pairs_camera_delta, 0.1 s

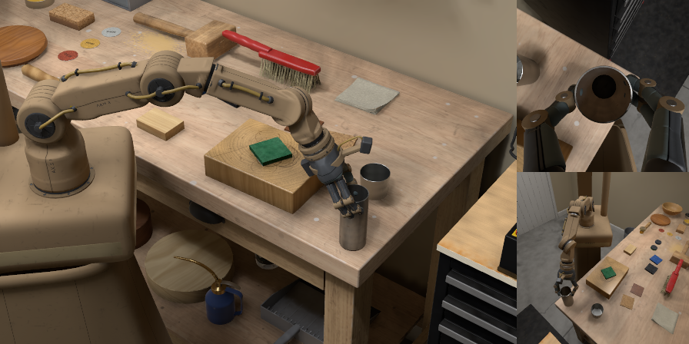R 172 50 1548, 52 71 48, -12 62 -78, 43, tips 0 -29 122, 10 28 123, -10 30 123. Camera 1986, -3 -78 -62

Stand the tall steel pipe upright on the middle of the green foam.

position x=-2 y=-9 z=-4 rotation rx=-0.4 ry=-0.2 rz=-0.6 grip=-15 thumb thumb_x=+0 thumb_y=+17 thumb_z=-4 index index_x=+0 index_y=-13 index_z=-2 middle middle_x=+0 middle_y=-14 middle_z=-3
